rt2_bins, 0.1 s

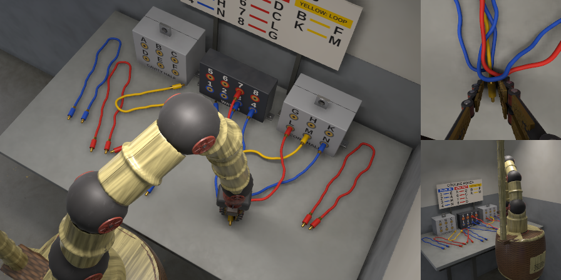R 424 -183 26, 10 5 -99, 37 -93 -1, 30. Base. Camera -112 -385 1450, 44 23 -87, 50 -86 2

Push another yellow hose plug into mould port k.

0 128 128 128 128 128 128 197 128 128 128
